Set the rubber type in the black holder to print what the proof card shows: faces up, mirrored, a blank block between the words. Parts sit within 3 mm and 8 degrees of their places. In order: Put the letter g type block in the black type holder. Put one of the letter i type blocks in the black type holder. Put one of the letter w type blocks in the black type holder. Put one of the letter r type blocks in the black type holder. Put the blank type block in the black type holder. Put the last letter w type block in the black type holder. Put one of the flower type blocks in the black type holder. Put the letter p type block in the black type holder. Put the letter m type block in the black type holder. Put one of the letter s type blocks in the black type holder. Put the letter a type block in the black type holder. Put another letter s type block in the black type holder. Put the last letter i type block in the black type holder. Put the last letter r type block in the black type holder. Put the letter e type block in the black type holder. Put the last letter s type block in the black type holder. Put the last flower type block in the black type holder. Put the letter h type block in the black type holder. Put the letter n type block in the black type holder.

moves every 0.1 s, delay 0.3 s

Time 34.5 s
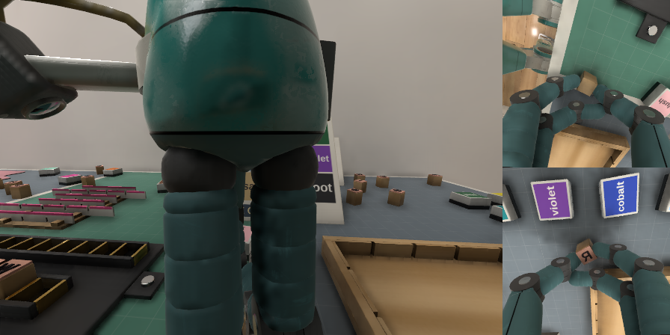C511 R580522288500600500491500400000t500486645i512515646m488489627e638450244 L502522270500600500481500598001t500517646i512486647m488512626e443441311

Lt500489495i500508496
Li500509496
hold
R500497500 L500498500
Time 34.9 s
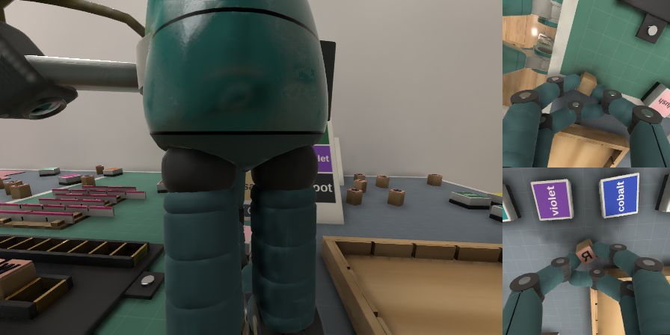C511 R580522288500600500491500400000t500486645i512515646m488489627e638450244 L502522270500600500481500598000t500515646i512486647m488512627e443441311

R500484500 L500485500
R498471500500499500500 L499471502e490479492
R487469500500496500500 L494468509
R473474500500493500500 L487472518
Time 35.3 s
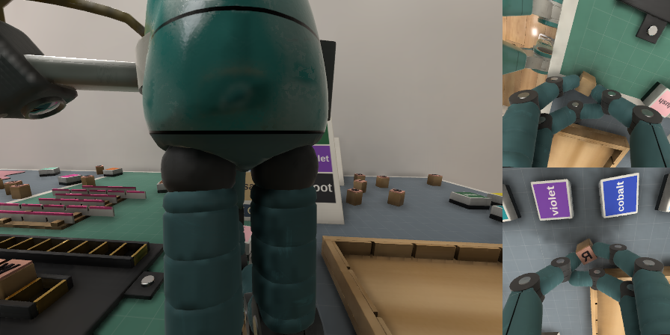C511 R580522288500600500491500400000t500486645i512515646m488489627e638450244 L502522270500600500481500598000t500514645i512485647m488511627e443441311

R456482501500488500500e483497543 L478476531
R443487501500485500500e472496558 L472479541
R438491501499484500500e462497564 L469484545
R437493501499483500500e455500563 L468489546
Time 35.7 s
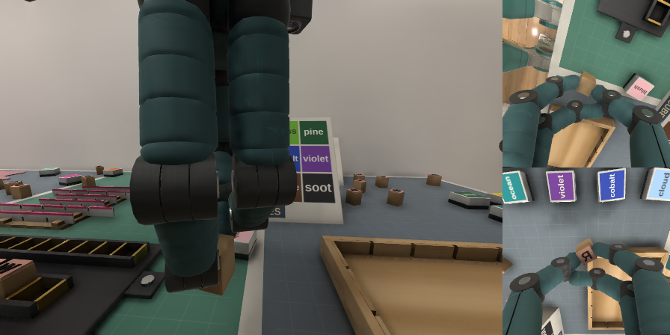C511 R574510288500600500496500400000t500486645i512515646m488489627e637448248 L499510274500600500481500598000t500514645i512485647m488511627e434434307

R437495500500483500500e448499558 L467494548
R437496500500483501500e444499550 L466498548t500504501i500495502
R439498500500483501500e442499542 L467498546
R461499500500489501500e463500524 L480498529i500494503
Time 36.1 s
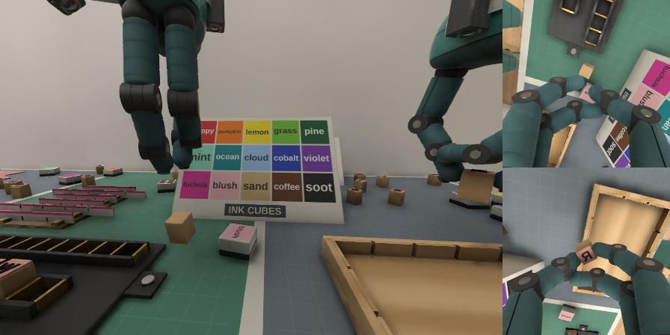C511 R549506288501600500520499402000t500486645i512515646m488489627e621446274 L487502293500600500481500598000t500511644i512492644m488511627e412436301

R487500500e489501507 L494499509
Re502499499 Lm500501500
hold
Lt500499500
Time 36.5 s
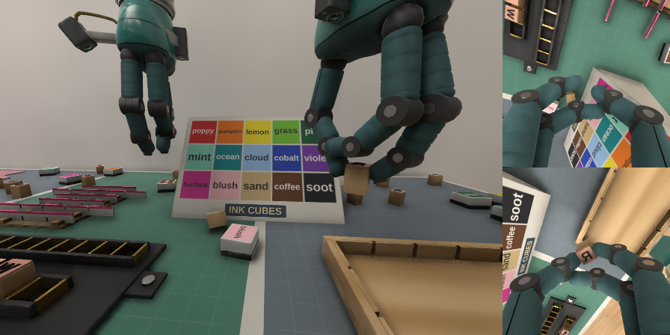C511 R526504289501600500541499409000t500486645i512515646m488489627e600446291 L474502311500600499481501598000t500514645i512488646m488512626e401439295

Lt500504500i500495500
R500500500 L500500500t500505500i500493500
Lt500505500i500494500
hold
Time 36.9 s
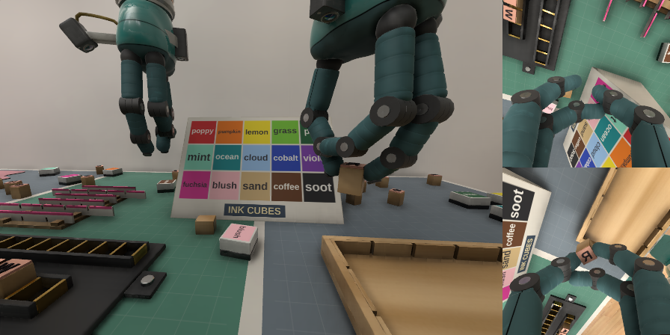C511 R526505289500600500541500409000t500486645i512515646m488489627e600445291 L474501311500600500481500598000t500515645i512487647m488513627e401439295

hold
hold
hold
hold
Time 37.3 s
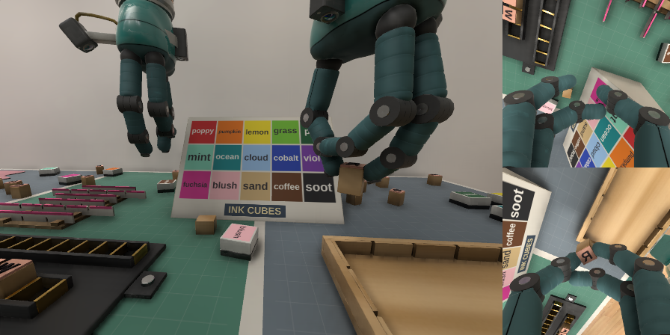C511 R526505289500600500541500409000t500486645i512515646m488489627e600445291 L474501311500600500481500598007t500521646i512480647m488513626e401439295

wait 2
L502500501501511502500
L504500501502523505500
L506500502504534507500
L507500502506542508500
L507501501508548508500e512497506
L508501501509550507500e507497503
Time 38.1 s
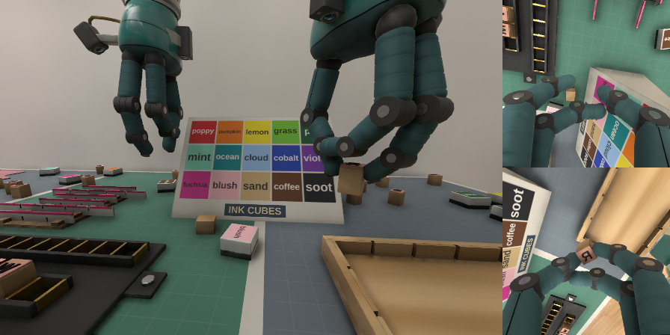C511 R526505289500600500541500409000t500486645i512515646m488489627e600445291 L475501311496600503504498600007t500521646i512480647m488513626e403439297

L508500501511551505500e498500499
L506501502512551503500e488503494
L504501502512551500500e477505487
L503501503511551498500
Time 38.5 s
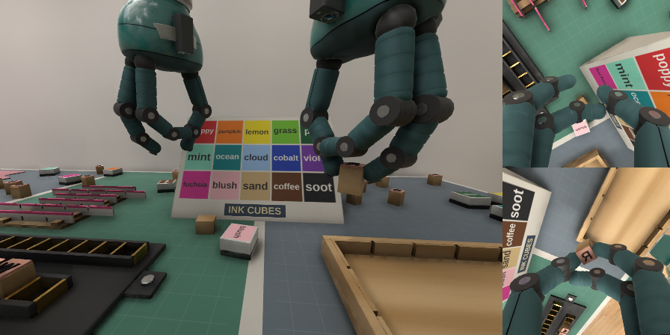C511 R526505289500600500541500409000t500486645i512515646m488489627e600445291 L478502313493598520569491572007t500521646i512480647m488513626e408439300

L501500504511550496500
L498501504510548495500
L496507498508545494500
L495515490506542493500e466510464
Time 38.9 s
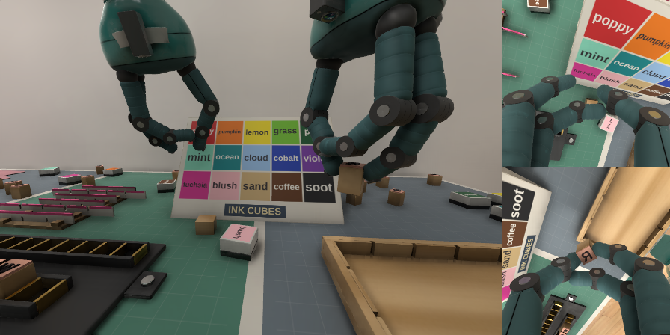C511 R526505289500600500541500409000t500486645i512515646m488489627e600445291 L481502314515593534599483502007t500521646i512480647m488513626e399441295

L495519486505540492500
L497523484504538492500
L499526484503535492500
L501523486502529493500
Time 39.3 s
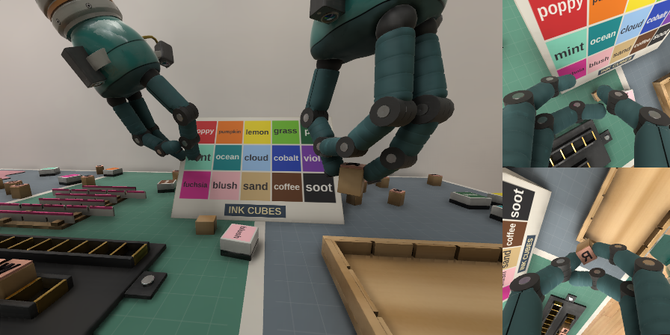C511 R526505289500600500541500409000t500486645i512515646m488489627e600445291 L480506312544586525577477441007t500521646i512480647m488513626e383447281

L501517490501522495500
L501509494501514497500
L501503498
hold
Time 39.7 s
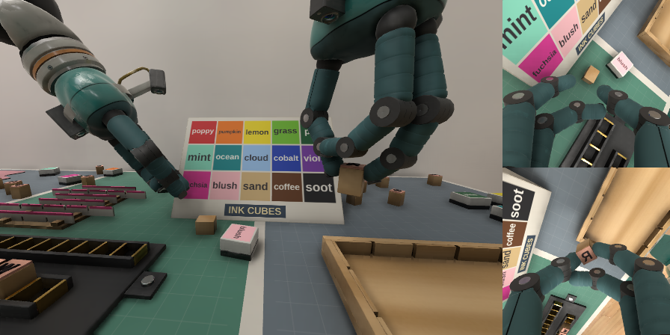C511 R526505289500600500541500409000t500486645i512515646m488489627e600445291 L480516305560580503540473412007t500521646i512480647m488513626e377452274

L500500500
hold
L502503500500499501500
L504507500
L506509499499499500500
